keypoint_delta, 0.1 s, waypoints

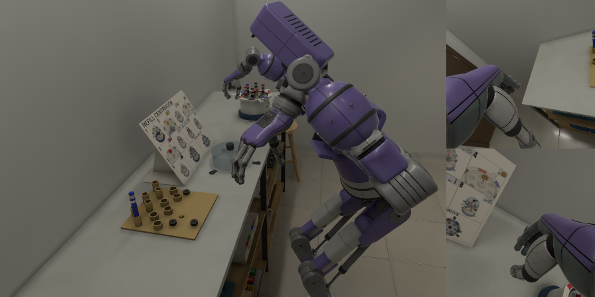R 8 522 1588, -1 100 2, -90 -2 44, 26, tips 14 26 124, 24 67 125, 7 67 125, -10 40 66. L 54 391 663, 0 100 0, 91 0 41, 96, tips 15 12 123, 21 -106 124, 4 -106 125, -13 -107 122. Base. Camera 731, -3 45 89, 100 7 0

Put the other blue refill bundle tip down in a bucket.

R487500461507499499497501497t500500500i500500500m500500500r500500500 L501500499499500501498500502 B500500500
